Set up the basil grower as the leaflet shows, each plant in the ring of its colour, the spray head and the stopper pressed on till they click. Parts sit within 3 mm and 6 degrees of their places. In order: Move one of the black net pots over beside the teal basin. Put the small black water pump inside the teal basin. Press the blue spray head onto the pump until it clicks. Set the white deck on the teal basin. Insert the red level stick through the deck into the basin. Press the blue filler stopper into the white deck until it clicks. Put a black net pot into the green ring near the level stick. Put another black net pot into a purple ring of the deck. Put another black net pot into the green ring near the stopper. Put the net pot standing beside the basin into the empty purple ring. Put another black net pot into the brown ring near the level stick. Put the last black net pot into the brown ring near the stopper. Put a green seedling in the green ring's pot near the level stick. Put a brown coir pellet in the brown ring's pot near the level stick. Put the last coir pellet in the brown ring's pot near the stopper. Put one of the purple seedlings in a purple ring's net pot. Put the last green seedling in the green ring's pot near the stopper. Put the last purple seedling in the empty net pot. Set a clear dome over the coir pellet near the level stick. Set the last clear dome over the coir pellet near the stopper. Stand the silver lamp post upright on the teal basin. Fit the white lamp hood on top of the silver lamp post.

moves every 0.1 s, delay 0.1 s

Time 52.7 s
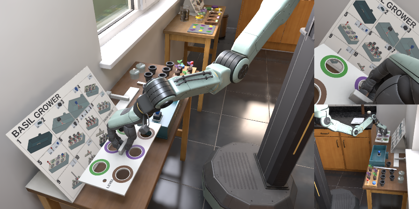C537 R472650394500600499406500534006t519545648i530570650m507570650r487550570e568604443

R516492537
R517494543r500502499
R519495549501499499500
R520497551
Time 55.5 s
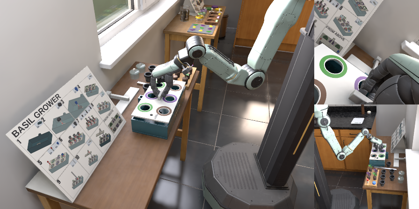C537 R505652472496600499405496531006t519544648i531570650m507570650r487552567e608641489

R499499498499501507500
R500502499499500505500
R501505500500500502500
R504505502
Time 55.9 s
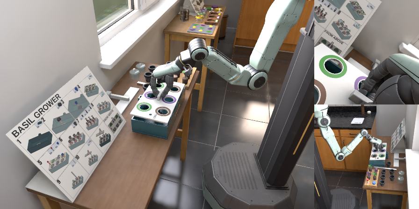C537 R504653472489599498405490531006t519544648i531569650m507570650r487552567e612642490

R505503503
R503502502500500499500
R501503501500500497500
R499504500501500496500
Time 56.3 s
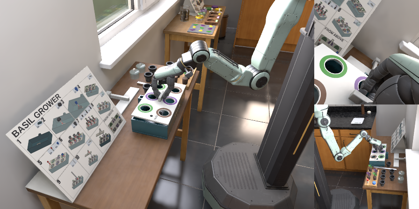C537 R506655473490599498406491531006t519544648i531570650m507570650r487552567e614643490

R499504500501500496500
R499503500500500497500
R499502500
hold
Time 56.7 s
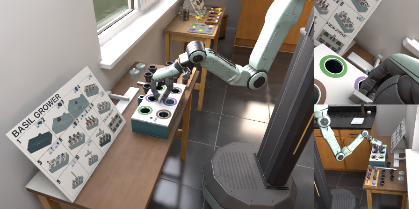C537 R505657472495600499405496531006t519545648i531570650m507570650r487552567e611642489

R499500499
hold
hold
R500501500t502518494i498490496m500491496
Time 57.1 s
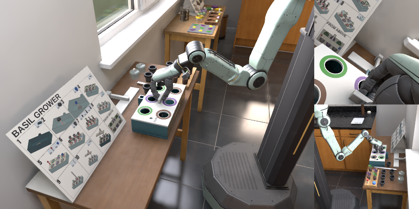C537 R505657472495600499405496531006t519544649i531570650m508570650r487552567e610642489

Rt500506498i499496499m500497499
Rt500499500i500501500m500501500
hold
Ri500501500m500501500
Rt500499500i500501500m500501500
Rt500497500i500503500m500503500
Rt500492500i500507500m500507500r500498503
Rt501488500i500508500m500508500r500497507
Rt501488500i500505500m500505500r500497509
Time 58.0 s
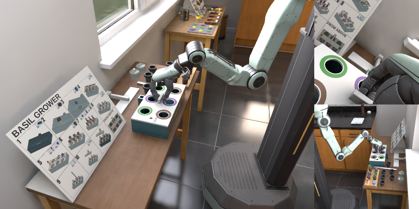C537 R505657472495600499405496531014t519541648i531575650m508575650r487552568e610642489

Rt500495500r500498508
Rt500501500r500499505
R500498500r500500503
R500489500r500500502
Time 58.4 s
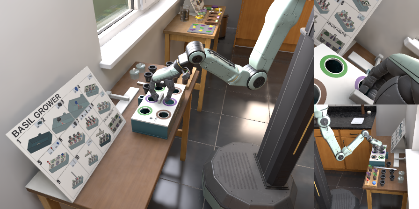C537 R505657472495600499405496531030t519530649i531580650m508580650r487548577e611642489

R501480503
R507478515500501499500
R515481529500502499500
R520487540500502499500
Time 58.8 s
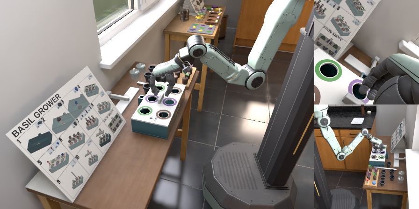C537 R506650475495600499405496532028t520533649i531580650m508580650r487548580e608642489

R521493545501502499500
R522496546501503499500
R522498545
R522500545500502499500
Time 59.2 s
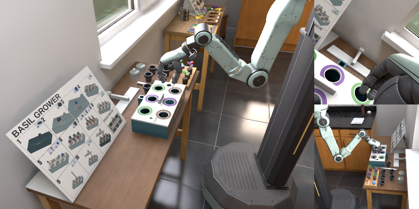C537 R514646492496600499406496535027t520533649i531580650m508580650r487548580e615643494

R522500546501503499500
R522500546501503499500
R522501546501503499500
R522501546501503499500
